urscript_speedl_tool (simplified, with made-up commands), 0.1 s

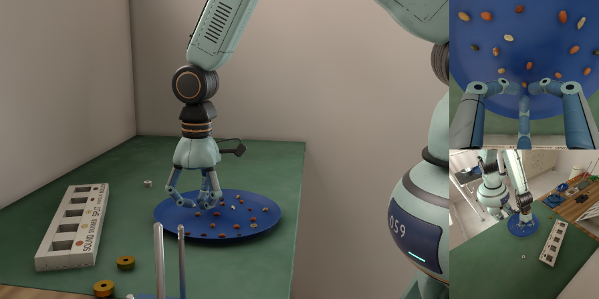R -56 337 833, 0 100 0, -30 0 -95, 16, tips 0 -16 133, 14 8 133, -14 8 133. Base. Camera 363, 0 25 97, 100 0 0

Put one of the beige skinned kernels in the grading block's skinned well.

speedl(in_tool([0.003, 0.004, 0.041, 0.00, 0.00, 0.09]), a=5)
rq_move(226)
set_thumb([0.000, 0.000, 0.000])
set_index([0.000, 0.000, 0.000])
set_middle([0.000, 0.000, 0.000])
set_base([0.000, 0.000, 0.00])
